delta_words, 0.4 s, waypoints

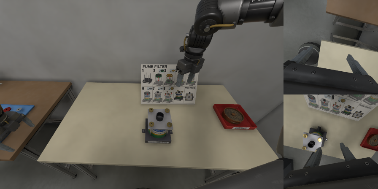R 209 343 443, -1 100 -1, 89 1 45, 60. L -563 507 245, 0 100 0, 5 0 100, 110. Base. Camera 1520, 0 69 72, 100 0 0

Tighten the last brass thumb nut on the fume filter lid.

R right 45 down 13 away 32 ccw 3 tipright 1 L away 1 B500500500
